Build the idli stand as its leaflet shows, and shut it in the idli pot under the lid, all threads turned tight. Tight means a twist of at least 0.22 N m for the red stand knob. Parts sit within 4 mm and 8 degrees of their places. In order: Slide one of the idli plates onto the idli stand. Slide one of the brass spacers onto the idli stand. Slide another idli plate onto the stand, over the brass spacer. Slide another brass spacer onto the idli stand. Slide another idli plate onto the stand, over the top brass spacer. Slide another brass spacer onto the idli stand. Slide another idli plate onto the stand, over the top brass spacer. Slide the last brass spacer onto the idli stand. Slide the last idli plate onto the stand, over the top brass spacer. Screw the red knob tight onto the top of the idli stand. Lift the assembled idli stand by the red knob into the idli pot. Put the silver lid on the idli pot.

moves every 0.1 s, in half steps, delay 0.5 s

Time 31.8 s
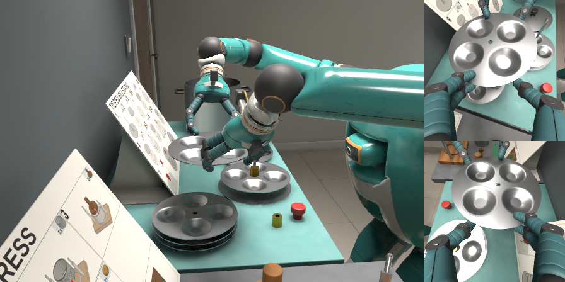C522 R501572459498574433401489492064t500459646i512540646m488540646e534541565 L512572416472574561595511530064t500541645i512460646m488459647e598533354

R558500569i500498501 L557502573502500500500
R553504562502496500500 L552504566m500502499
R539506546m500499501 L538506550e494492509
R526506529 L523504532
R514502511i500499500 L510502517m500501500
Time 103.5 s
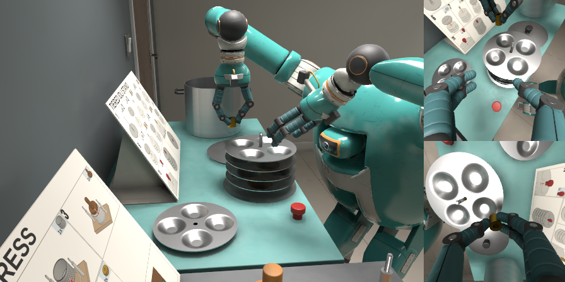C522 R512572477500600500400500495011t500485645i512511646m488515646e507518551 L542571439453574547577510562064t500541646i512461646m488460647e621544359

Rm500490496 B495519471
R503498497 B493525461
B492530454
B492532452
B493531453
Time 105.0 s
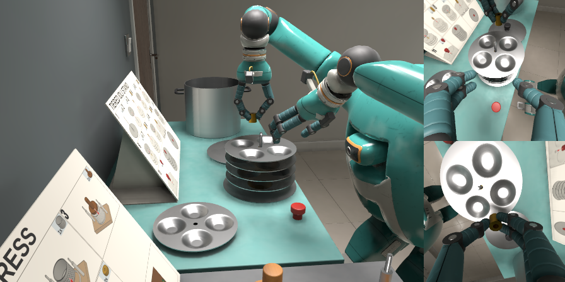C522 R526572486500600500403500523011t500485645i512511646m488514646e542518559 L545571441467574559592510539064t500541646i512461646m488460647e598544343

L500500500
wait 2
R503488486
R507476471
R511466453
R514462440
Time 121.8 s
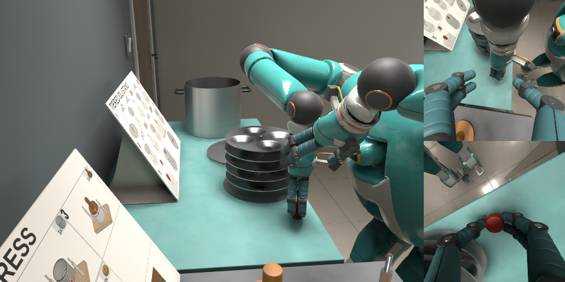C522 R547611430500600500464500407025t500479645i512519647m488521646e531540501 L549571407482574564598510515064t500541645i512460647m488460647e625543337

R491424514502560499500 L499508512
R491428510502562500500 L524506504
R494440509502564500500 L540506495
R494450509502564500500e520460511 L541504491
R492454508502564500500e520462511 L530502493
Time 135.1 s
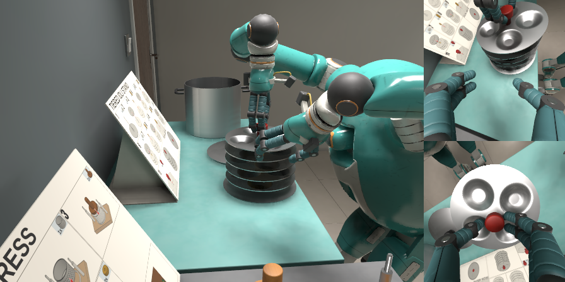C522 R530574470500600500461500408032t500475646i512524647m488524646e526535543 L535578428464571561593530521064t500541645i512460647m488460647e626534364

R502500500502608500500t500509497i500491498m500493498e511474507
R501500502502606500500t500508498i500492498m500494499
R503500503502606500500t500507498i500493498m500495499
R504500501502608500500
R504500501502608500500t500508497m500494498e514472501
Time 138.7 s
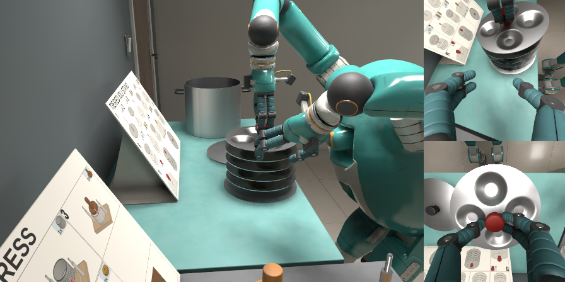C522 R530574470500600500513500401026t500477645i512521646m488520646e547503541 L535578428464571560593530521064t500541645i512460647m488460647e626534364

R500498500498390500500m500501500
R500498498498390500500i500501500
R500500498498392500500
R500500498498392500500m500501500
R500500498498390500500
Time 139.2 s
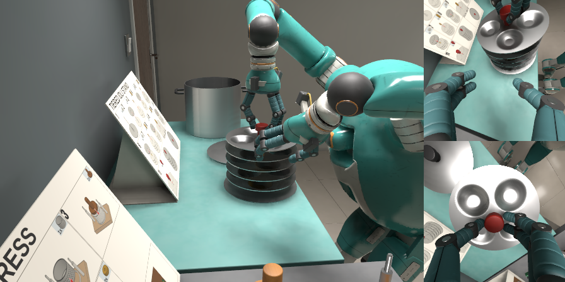C522 R530574470500600500585500447031t500475646i512523646m488523646e541510543 L535578428464571560593530521064t500541645i512460647m488460647e626534364

R500500498498390500500
R502500500498390500500e488520499
R502500500498390500500i500501500
R502498499498390500500
R500500500498392500500
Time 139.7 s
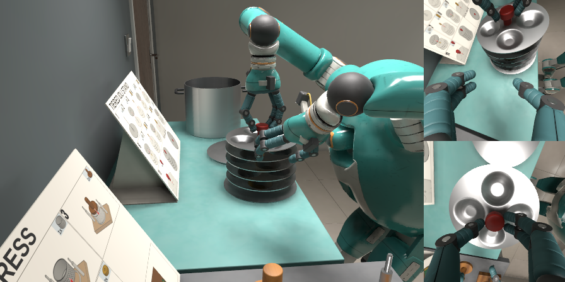C522 R530574470500600500583500556032t500475646i512524646m488524646e534519544 L535578428464571560593530521064t500541645i512460647m488460647e626534364

R500500500498392500500m500501501
R502500500498390500500t500499500
R502500500498390500500e492518498
R501500502498390500500
R501500502498390500500
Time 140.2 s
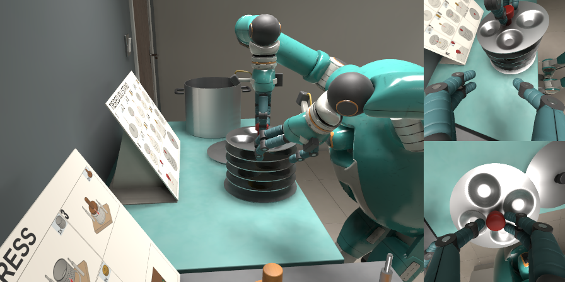C522 R531574470500600500504500600033t500475646i512525646m488524646e531524544 L535578428464571560593530521064t500541645i512460647m488460647e626534364

R500500502498390500500
R500500502498390500500e500500500
R500500502498390500500
R500498502498390501500e502494500
R500500500498390500500e502494500
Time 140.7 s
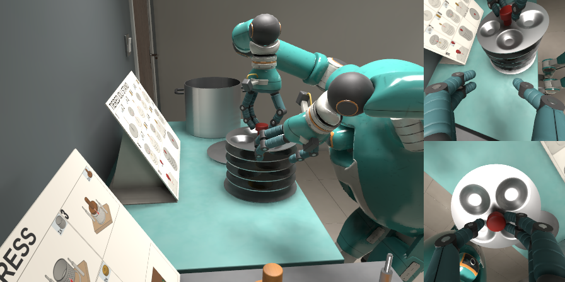C522 R531574470500600500410500544034t500474646i512525646m488525647e527533543 L535578428464571560593530521064t500541645i512460647m488460647e626534364

R500500502498392500500
R498502501498392500500
R498502500498398500500
R498498500500436500500
R498500500500478502500
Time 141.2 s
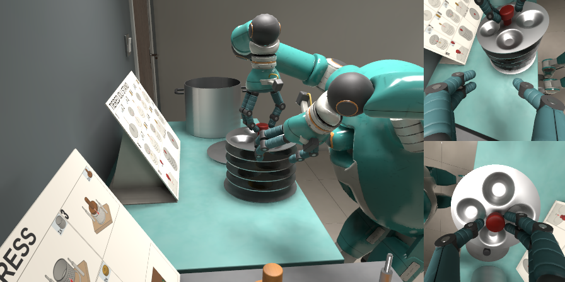C522 R531574470500600500412500453034t500474646i512525646m488525647e527533543 L535578428464571561593530521064t500541645i512460647m488460647e626534364

R500500500
R500500500500500500500
hold
Rt500505500i500496500m500495500
R502500500500504500500
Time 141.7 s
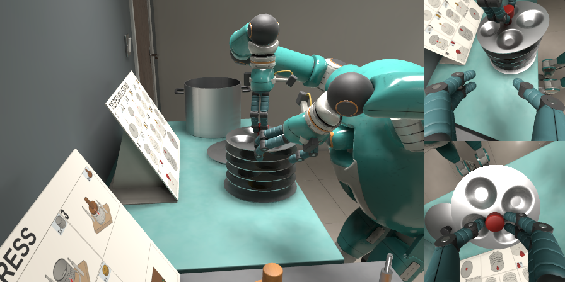C522 R531574471500600500472500404034t500474646i512525646m488525647e526537542 L535578428464571561593530521064t500541645i512460647m488460647e626534364

R502500500500516500500i500496500e504488501
R500500500502552500500t500504499m500497499
R500500502502590500500t500508497i500496499m500494498
R501500502502606500500t500509496i500495498m500492497
R502500500502610500500t500507497m500493497
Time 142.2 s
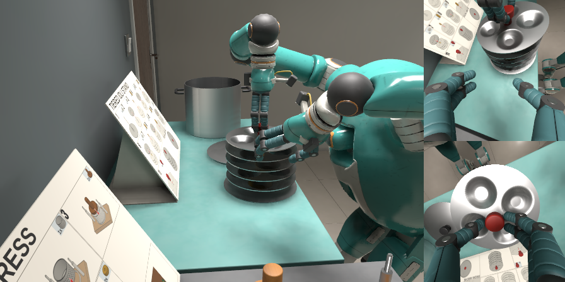C522 R531574470500600500472500404030t500476646i512523646m488523647e526537542 L535578428464571561593530521064t500541645i512460647m488460647e626534364

R502500500502610500500t500508498i500493498m500491498e510474511
R503500503502610500500t500510497i500492498m500490497
R503500503502610500500t500512496i500491497m500489497
R503500503502608500500t500511497
R506500501502608500500t500510497i500491498m500490497e513472505
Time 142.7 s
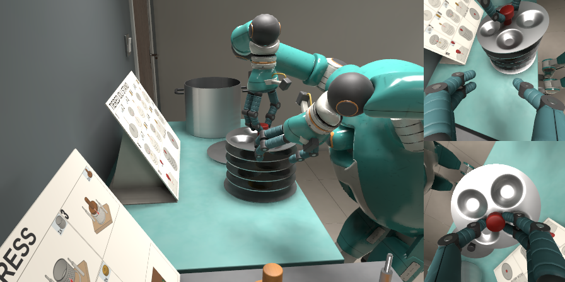C522 R531574471500600500412500453025t500479645i512521646m488521646e527533543 L535578428464571561593530521064t500541645i512460647m488460647e626534364

R506500501502610500500t500509497i500492498
R506500501502610499500t500508497i500493498m500491497
R504500499502608500500t500507498m500492498e518468502
R504502499502608500500
R504502499502610500500t500507498i500494498m500493498
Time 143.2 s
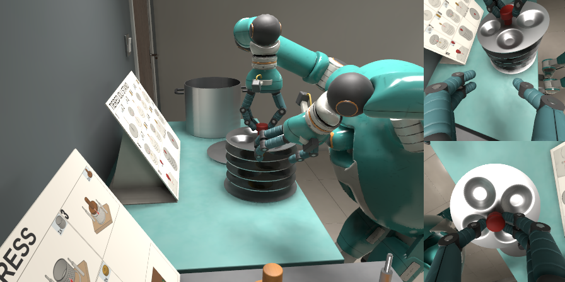C522 R531574470500600500410500543024t500480645i512521646m488521647e529527544 L535578428464571561593530521064t500541645i512460647m488460647e626534364

R505502497502610499500t500506498
R505502497502608500500i500494499e522470495
R507502497502608500500
R507502497502610500500
R505502497502610500500t500507498
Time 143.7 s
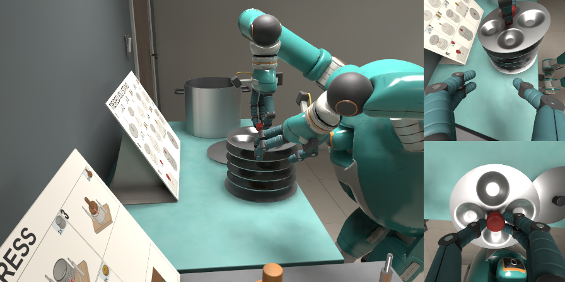C522 R531574470500600500503500600025t500479645i512521646m488521647e535518544 L535578428464571561593530521064t500541645i512460647m488460647e626534364

R503502497502608500500
R503502495502608500500e512486493
R501502494502610500500e501500496
R501502496500610500500e500500498
R500502498502608500500t500507498m500495499e502498499
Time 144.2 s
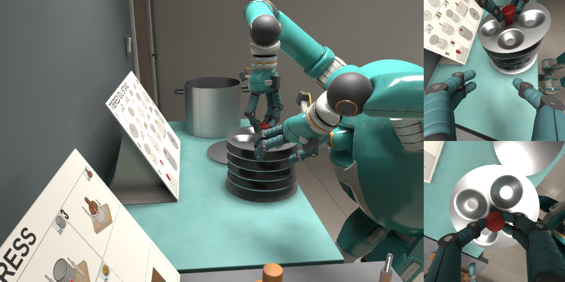C522 R531574470499600500588501548025t500479645i512520646m488520646e540510543 L535578428464571561593530521064t500541645i512460647m488460647e626534364

R500502498502608500500e500500498
R499502498502610500500
R499504498502610500500i500496498e515484495
R500504498501602502500m500496499
R499504498500562500500t500506498i500496499
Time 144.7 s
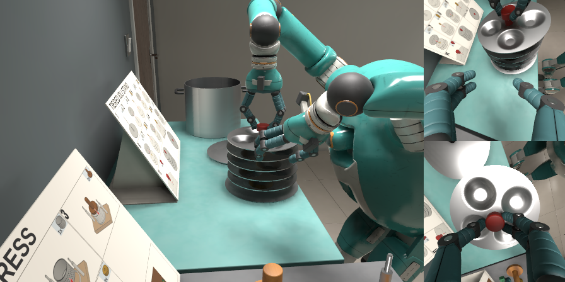C522 R531574471500600500586501449025t500478645i512520646m488520646e542508543 L535578428464571560593530521064t500541645i512460647m488460647e626534364

R499502498500522500500t500507498
Rt500508498i500495499m500495499
Rm500495498
Rt500506498i500496499m500496499
R499504498500494500500t500502500i500499500m500499500
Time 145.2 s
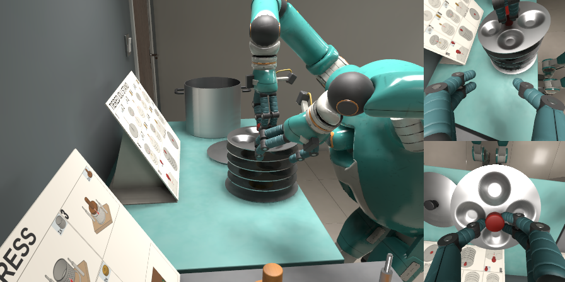C522 R531574471500600500514500401025t500478645i512520646m488520647e546504542 L535578428464571560593530521064t500541645i512460647m488460647e626534364

R499504498500484500500t500499500i500501500m500501500
R498502500498446500500t500498500i500502500m500502500
R496502499499404498500t500497500i500503500m500504500
R496502499499386498500m500503500
R498500500496384499500t500499500
R500500500496386499500
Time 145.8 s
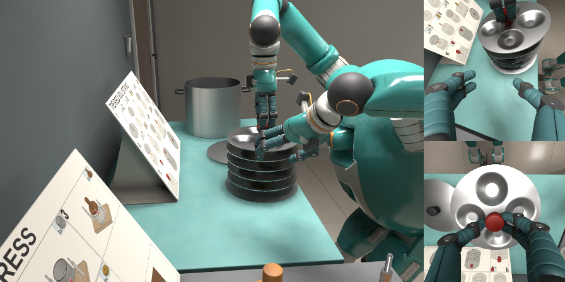C522 R531574471500600500513500401025t500478645i512520646m488520646e546504542 L535578428464571561593530521064t500541645i512460647m488460647e626534364

R498500500498386500500
R499500498498384500500e482526500
R500500498498384500500
R500500498498384500500
R500502498498384500500
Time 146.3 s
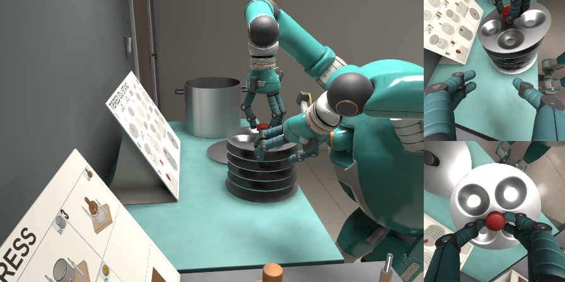C522 R530574470500600500588500452032t500474646i512524646m488523647e538513544 L535578428464571561593530521064t500541645i512460647m488460647e626534364

R500500498498386500500
R500500500498386500500e487524501
R500500500498384500500
R502500500498384500500m500499500
R502500500498384500500
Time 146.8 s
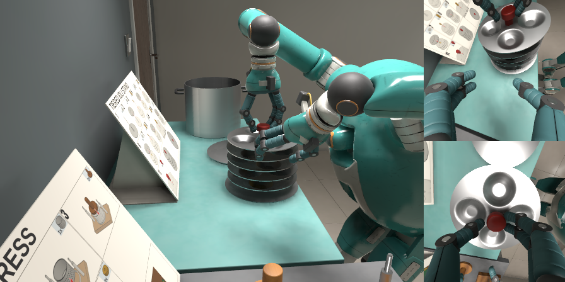C522 R531575470500600500582500557033t500474646i512524647m488524647e532521544 L535578428464571560593530521064t500541645i512460647m488460647e626534364

R500500500498384500500
R500500500498386500500e492520500
R501502502498386500500m500501500
R501500502498384500500
R502500500498392500500i500501500e495514495
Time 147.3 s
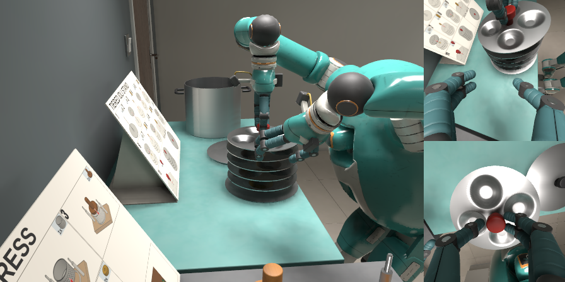C522 R531575470500600500498500600033t500474646i512524646m488524647e529527544 L535578428464571561593530521064t500541645i512460647m488460647e626534364

R500500500500434500500
R500500500500478500500
R500502500500496500500
hold
R500500500500502500500t500505500i500496500m500496500
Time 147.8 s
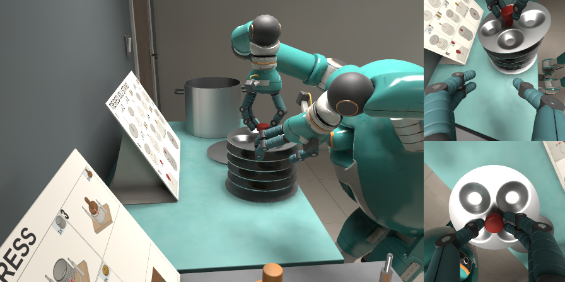C522 R531575470500600500410500543033t500474646i512524646m488524647e527534543 L535578428464571560593530521064t500541645i512460647m488460647e626534364

R500500500500506500500i500495500m500495500
R500500500500516500500t500501500i500500501m500499500
R498500501500550500500t500505498i500498499m500498499e505484505
R498500501502584500500t500509497i500496498m500495498
R500500502502600500500t500511496i500494498m500494498
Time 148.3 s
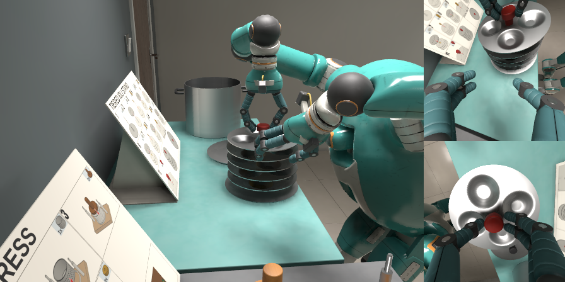C522 R531575470500600500401500515033t500474646i512525646m488524647e526535543 L535578428464571561593530521064t500541645i512460646m488460647e626534364

R498500501502604500500t500512496i500494498m500493498
R498500501502604500500t500512496i500493498m500492498
R498500501502604500500t500514496i500492498m500491498e513472507
R499500504502604500500
R499500504502604500500
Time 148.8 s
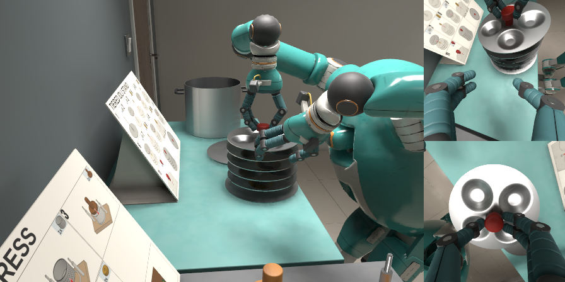C522 R531575471500600500413500549027t500477646i512521646m488520646e527532543 L535578428464571560593530521064t500541645i512460647m488460647e626534364

R499500504502604500500t500513496i500494499m500493498
R501502504502604500500t500511496m500494498
R501502504502604500500t500510496i500495498e516470502
R503502505504604499500t500509497i500496499m500495499
R503502503504604499500i500497499m500496499
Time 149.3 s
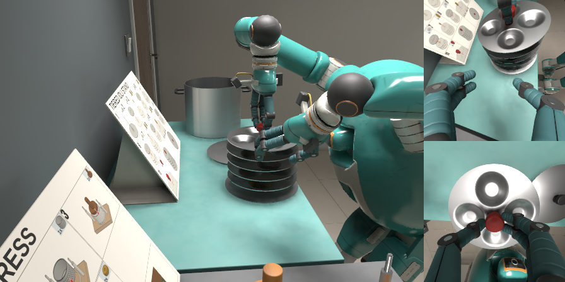C522 R531575470500600500503500600024t500478645i512519646m488519646e531524545 L535578428464571561593530521064t500541645i512460647m488460647e626534364

R503502503502604500500
R503502503502604500500m500495498e523468499
R505502503502604499500i500496499
R506502501504604499500
R506502501504604499500t500511497
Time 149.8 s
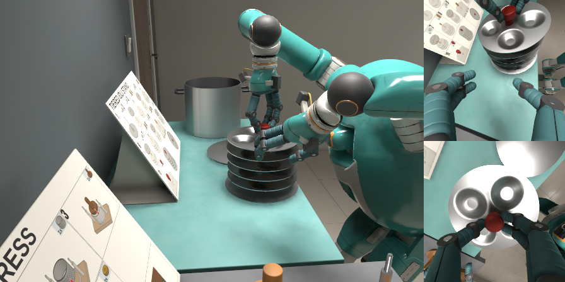C522 R531575471500600500579500561025t500477645i512519646m488519646e534518545 L535578428464571561593530521064t500541645i512460647m488460647e626534364

R506502501502604500500e515482495
R506504501502604500500
R506504499502604500500e516482492
R506502499502596499500
R506504499502560499500
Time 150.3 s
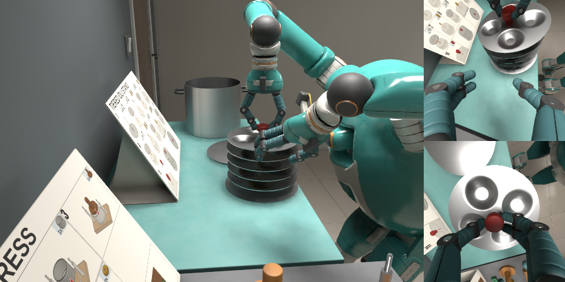C522 R531574471500600500591500458025t500477645i512519646m488519646e541509544 L535578428464571561593530521064t500541645i512460647m488460647e626534364

hold
hold
hold
R500500500500500500500
hold
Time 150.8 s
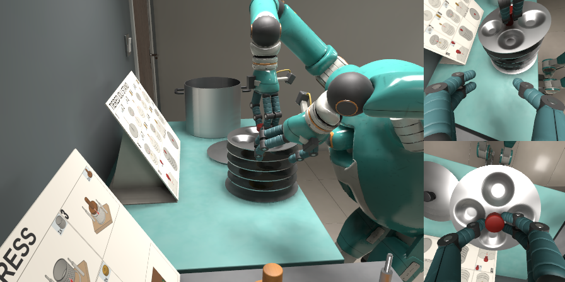C522 R531574471500600500527500404025t500478645i512519646m488520646e544505543 L535578428464571560593530521064t500541645i512460647m488460647e626534364

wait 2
R504502499500496500500t500505498i500497499m500496499
R507504497500486498500t500501500i500499500m500499500
R505502497499446498500t500499500i500501500m500501500
R502502499499404498500t500498500i500503500m500503500
R500502500498386500500i500504500m500503500
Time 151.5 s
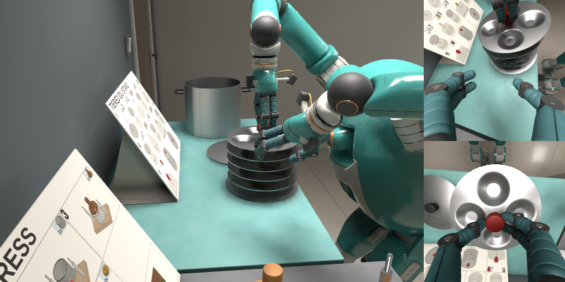C522 R531574471499600500518500402025t500478645i512520646m488520646e545505542 L535578428464571561593530521064t500541645i512460647m488460647e626534364

R499500498498382500500
R499500498498384500500
R499500498496384499500
R500500498498384500500e481528502
R500500498498384500500
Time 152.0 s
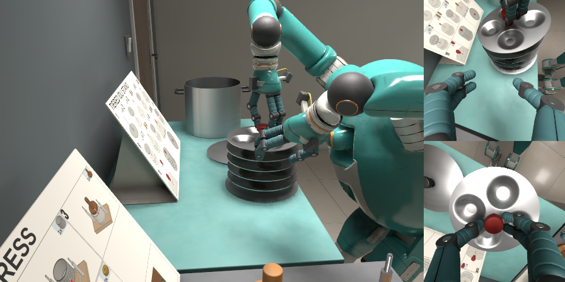C522 R532575471500600500563500422030t500475646i512522646m488522646e542508543 L535578428464571560593530521064t500541645i512460647m488460647e626534364

R500498498499384498500
R500498500498384500500
R500500500498384500500e488522499
R502500499498384500500t500499500m500501500
R502500499498384500500
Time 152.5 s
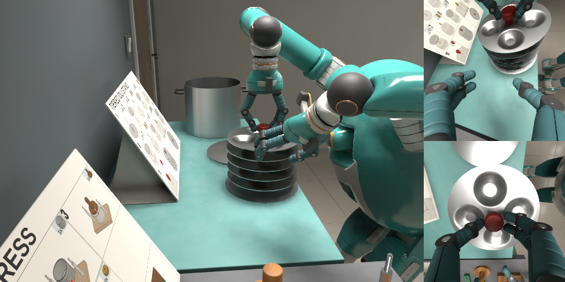C522 R532575470500600500594500533032t500474646i512524646m488523646e534519544 L535578428464571560593530521064t500541645i512460647m488460647e626534364

R502500500498384500500i500501501
R502500500498384500500
R502500500498384500500
R500500502498384500500i500499500e492520498
R500500502498384500500
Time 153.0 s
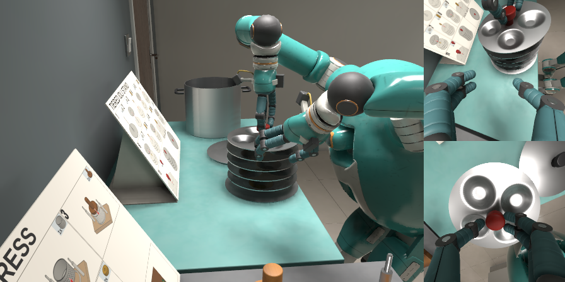C522 R532575470500600500513500599033t500474646i512524646m488524646e530526544 L535578428464571560593530521064t500541645i512460647m488460647e626534364

R502500500498384500500
R501500502498392500500e496512501
R500500502498434500500
R500500500500476500500m500500501
R500500498500496500500
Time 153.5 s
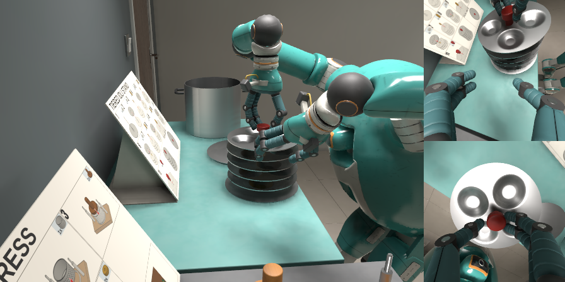C522 R532575470500600500417500556034t500474646i512525647m488524646e527533543 L535578428464571561593530521064t500541645i512460647m488460647e626534364

hold
R500500500t500505500i500495500m500499500
R500500500500506500500t500504499i500496499m500496499
R500500500500516500500t500512496i500490497m500490497
R500500498502550500500t500518493i500484495m500484495
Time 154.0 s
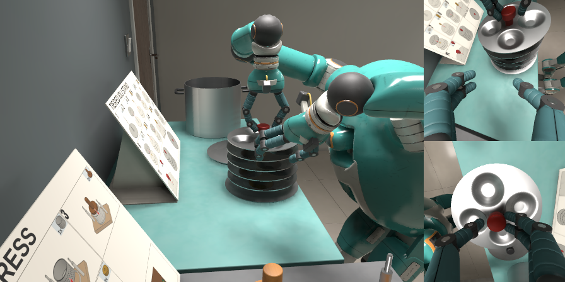C522 R533575470500600500400500506034t500474646i512525647m488525647e526535542 L535578428464571561593530521064t500541645i512460647m488460647e626534364

R503500497502586500500t500515494i500486495m500486495
R501500496502602500500t500513495i500487496m500487496e510474502
R501500496500604500500t500511496
R501500496500604500500i500488496
R501500496502604500500m500488497
R501500496502606500500
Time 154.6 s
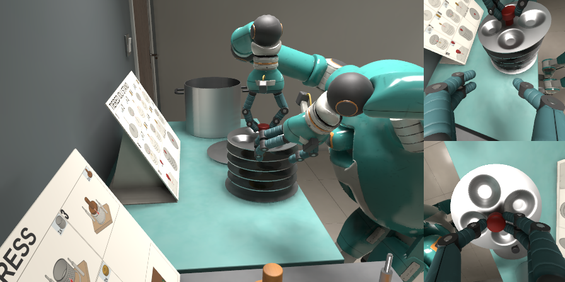C522 R532575470500600500403500525024t500480644i512521646m488522646e527534542 L535578428464571561593530521064t500541645i512460647m488460647e626534364

R500500498502606500500t500510497e514472503
R500500498500604500500
R500500498502604500500
R500502498502606500500t500509497i500489497m500489497
R500502498502606500500i500490497m500490497e516472500
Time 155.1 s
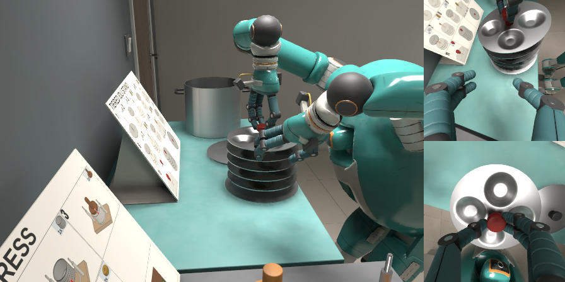C522 R532575470500600500467500595024t500481644i512521646m488522646e529528543 L535578428464571560593530521064t500541645i512460647m488460647e626534364

R500502498502604500500
R500502498502604500500t500508497
R500502500500606500500
R500502500500606500500m500491497e520470501
R500502500502606500500
